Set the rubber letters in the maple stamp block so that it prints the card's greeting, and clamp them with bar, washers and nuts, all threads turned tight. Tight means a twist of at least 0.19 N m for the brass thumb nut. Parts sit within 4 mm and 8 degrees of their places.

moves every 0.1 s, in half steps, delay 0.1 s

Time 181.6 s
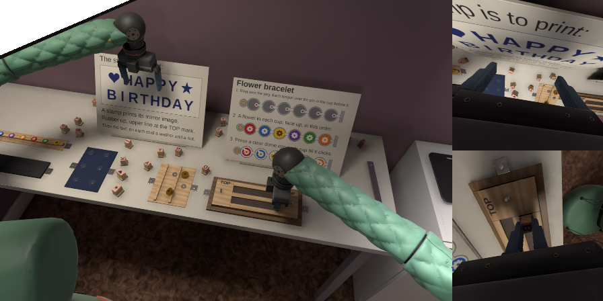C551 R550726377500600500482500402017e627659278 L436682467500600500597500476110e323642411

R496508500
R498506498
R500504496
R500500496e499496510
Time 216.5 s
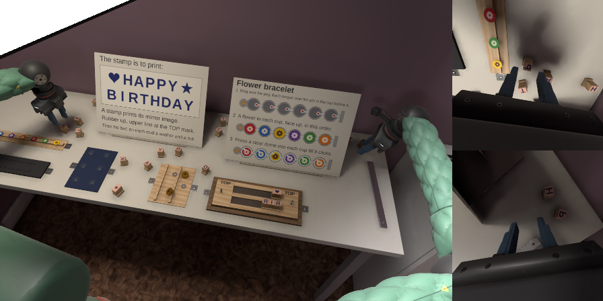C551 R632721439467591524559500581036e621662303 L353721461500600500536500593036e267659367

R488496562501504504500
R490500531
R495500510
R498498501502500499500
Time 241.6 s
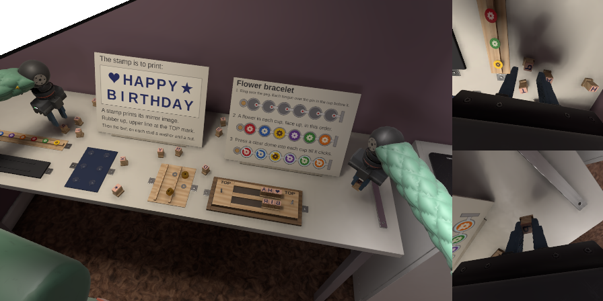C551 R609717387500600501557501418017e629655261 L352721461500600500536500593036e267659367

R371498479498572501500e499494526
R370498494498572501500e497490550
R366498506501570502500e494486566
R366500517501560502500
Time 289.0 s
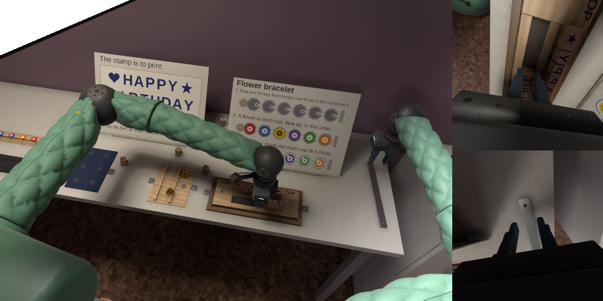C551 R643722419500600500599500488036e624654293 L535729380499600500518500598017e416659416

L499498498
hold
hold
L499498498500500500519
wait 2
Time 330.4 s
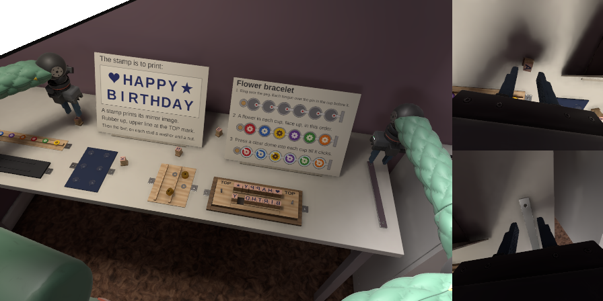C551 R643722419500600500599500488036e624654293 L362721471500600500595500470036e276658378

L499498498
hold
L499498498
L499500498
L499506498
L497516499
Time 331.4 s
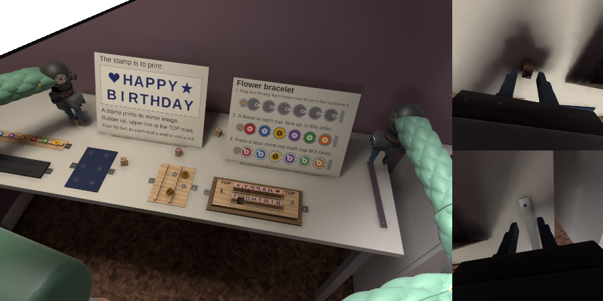C551 R643722419500600500599500488036e624654293 L362731471499600500595500470036e276661379

L497512499
L499500498
hold
L499496498500500500464
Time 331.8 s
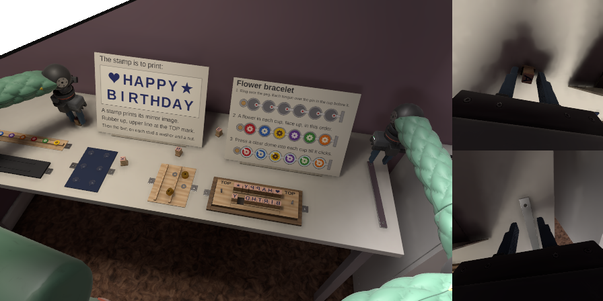C551 R643722419500600500599500488036e624654293 L362732471500600500595500470036e276661379

hold
hold
hold
hold
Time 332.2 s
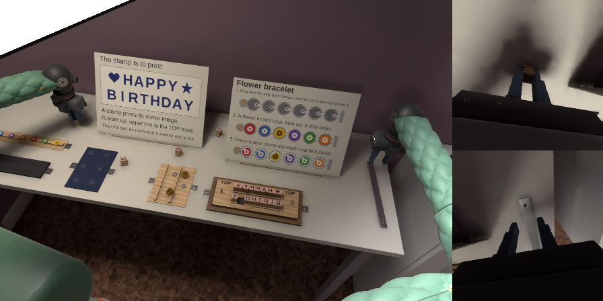C551 R643722419500600500599500488036e624654293 L362732471499600500595500470017e276661379

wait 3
L499482498
L499464498
L499442496
L502430493500498500500e510480511
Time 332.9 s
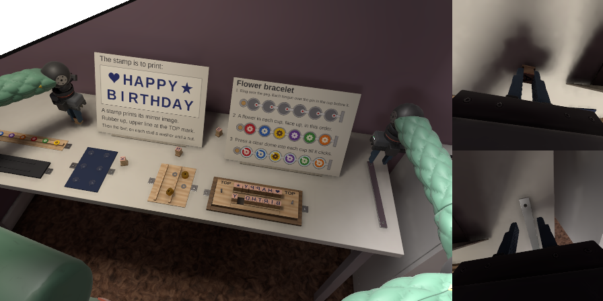C551 R643722419500600500599500488036e624654293 L362727471499600500595500470017e276660378

L519444482500496500500e514480514
L538464471500492500500
L562486454500488500500
L584492439500482500500
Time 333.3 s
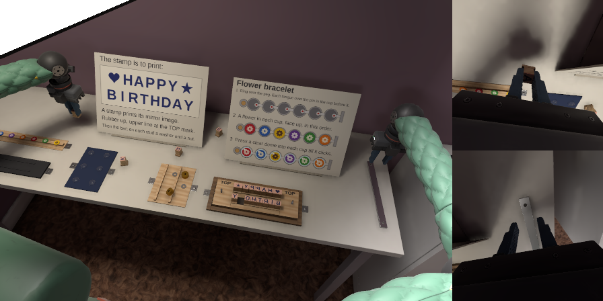C551 R643722418500600500599500488036e624654293 L368717467499600500597501474017e277657379

L595498429500476500500
L604498424499470498500e537496538
L606498423499466498500e546492543
L607498425499464498500
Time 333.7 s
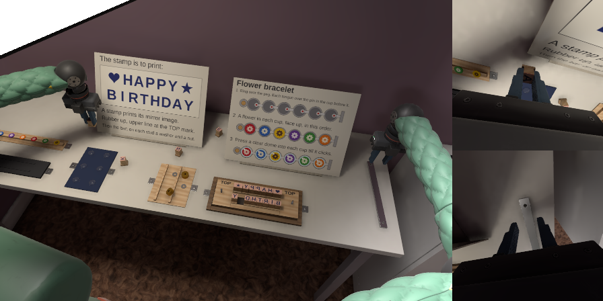C551 R643722419500600500599500488036e624654293 L390717452499600500600501493017e283655386

L607500427497460499500
L605496432497460499500
L609498431500460500500e577496559
L609498431502460499500e583492559
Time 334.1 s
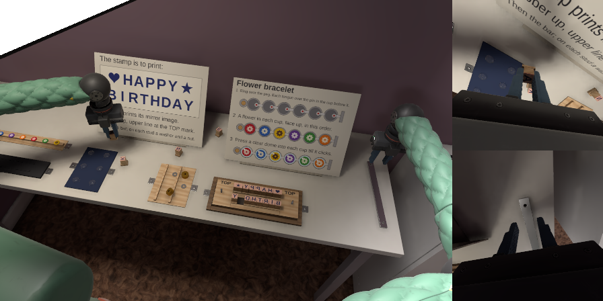C551 R643722419500600500599500488036e624654293 L416717434499600500597501526017e296655396

L608498433499460498500e587500558
L608498435499460498500e593504558
L610498434499460498500e599500555
L611498436499460498500e611496553
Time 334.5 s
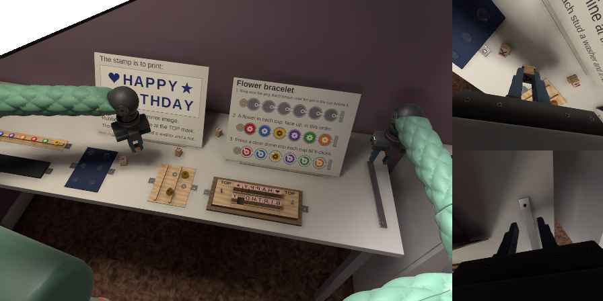C551 R643722419500600500599500488036e624654293 L441717420500600500584501554017e315653408

L612498438500460500500
L612496440500460500500
L614498439501458497500
L613498442501458497500
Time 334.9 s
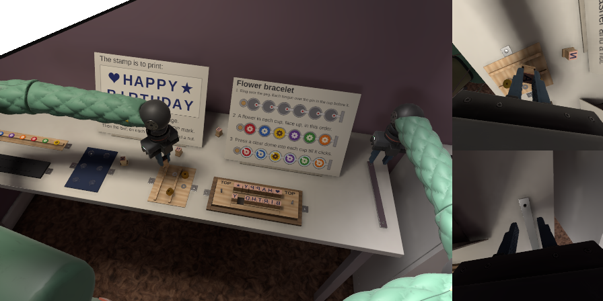C551 R643722419500600500599500488036e624654293 L463717408499600499567501574017e341653417

L612496444499460498500e629500527
L614496446499462498500
L614496446502464499500
L615498447502466499500
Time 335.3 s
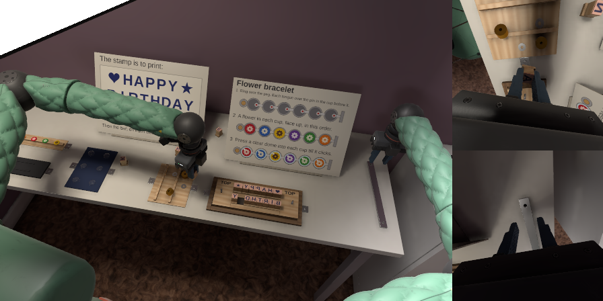C551 R643722419500600500599500488036e624654293 L488717396500600500543500590017e368652422

L618498449499470498500
L611498453499476498500e630508493
L594498461501480497500e609506490
L570498470501486497500e581504489
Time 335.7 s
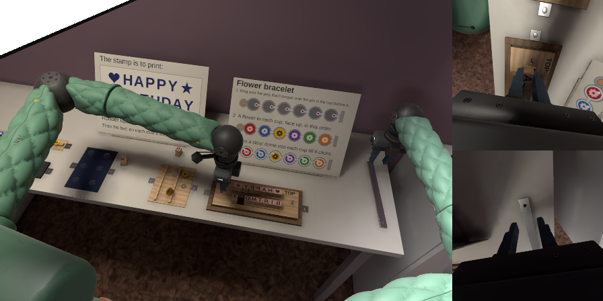C551 R643722419500600500599500488036e624654293 L515717385500600500521500598017e394651421

L542504480499492498500e557514492
L520510491e530514495
Le512514498
hold
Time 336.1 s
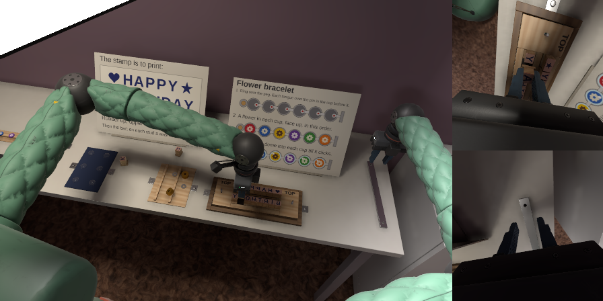C551 R643722419500600500599500488036e624655293 L521720383500600500517500598017e401653420

hold
L499498498
hold
L497502499
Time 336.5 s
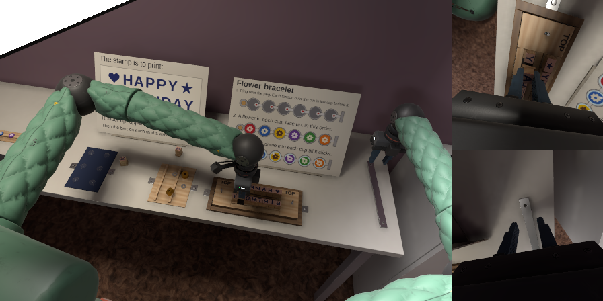C551 R643722418500600500599500488036e624655292 L522719383500600500517500598017e401652420

L496506499
L496508499
L497508497
L497510497
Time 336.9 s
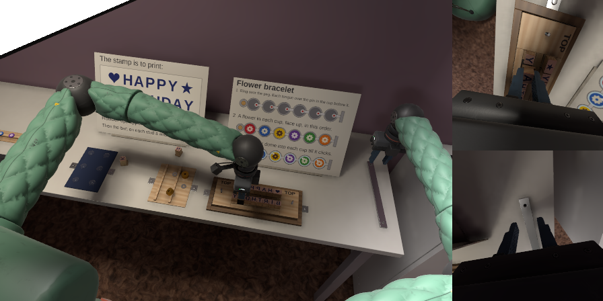C551 R643722419500600500599500488036e624655293 L521721383500600500517500598017e401654420

L497510499
L497508499501500502500
L497508499
L497508499
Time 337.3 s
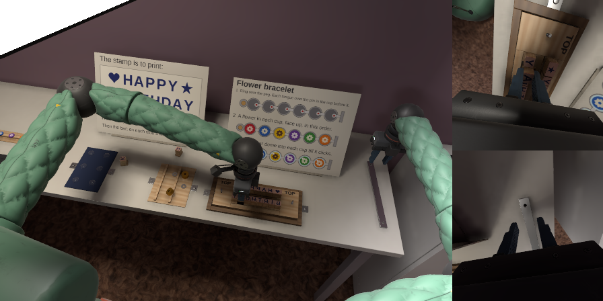C551 R643722419500600500599500488036e624655293 L521724383500600500517500598017e401655420

L497508499
L497508499
L497508499
L497508499
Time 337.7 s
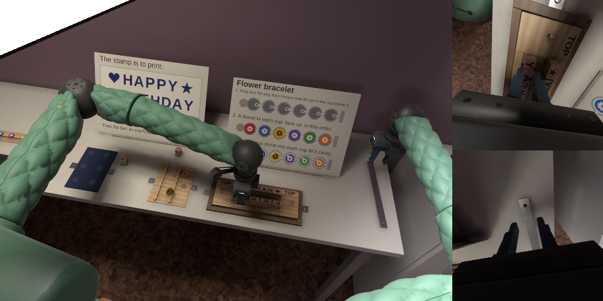C551 R643722419500600500599500488036e624655293 L521727383499600500517500598017e401656420

L497508499
L499508498
L497510499
hold
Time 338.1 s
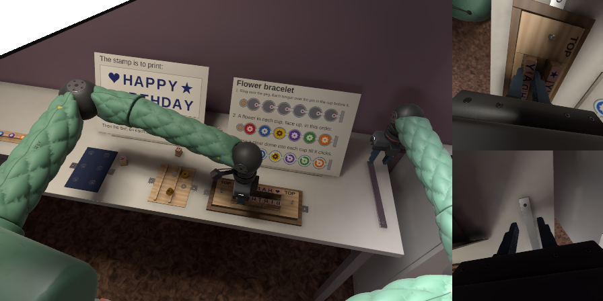C551 R643722418500600500599500488036e624655293 L521728383500600500518500598017e402657420

hold
hold
L497496499
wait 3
L497496499500500500519
hold
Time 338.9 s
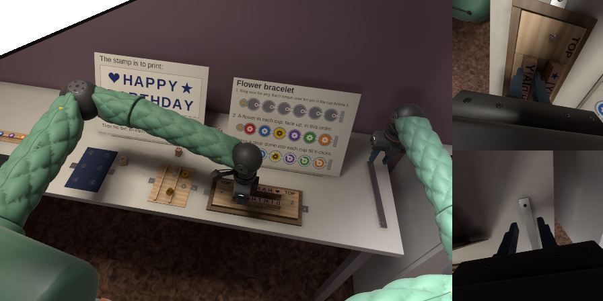C551 R643722419500600500599500488036e624655293 L521728383499600500518500598017e401657420

hold
hold
R497496499500500500506 L499494498
L499482498
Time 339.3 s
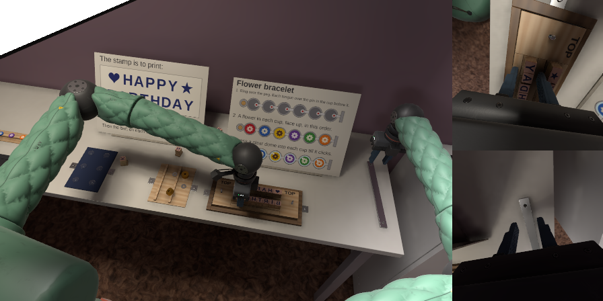C551 R643722419500600500599500488036e624655293 L521728383499600500517500598036e402657420

R498494501 L497468499
L491456499
L478454497
L451470494
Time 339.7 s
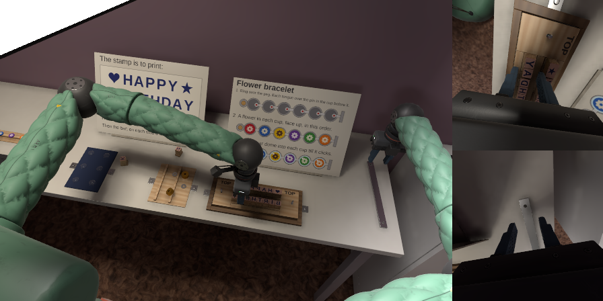C551 R643722419500600500599500488042e624654293 L519720383499600500517500598036e399653420

L424488491
L397496491
L379496489
L373496489500500500500
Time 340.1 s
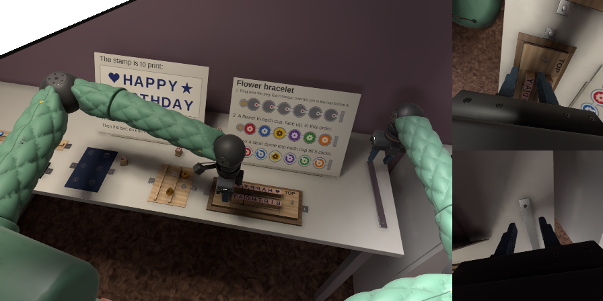C551 R643722419500600500599500488042e624654293 L502719381500600500518500598036e380652422

L372498487e386500497
L370498488e380496491
L368498489
R497496499 L370498488
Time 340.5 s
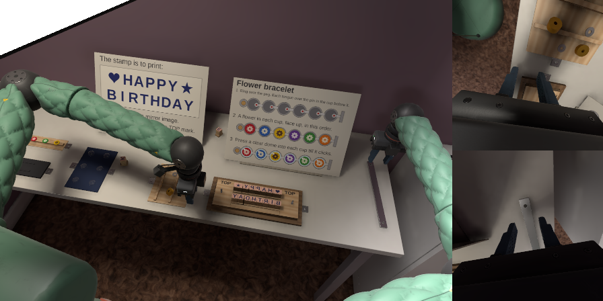C551 R643722419500600500599500488042e624655293 L472719379500600500518500598036e353651420

L373498489
L388498490e388504468
L407500491
L436498494
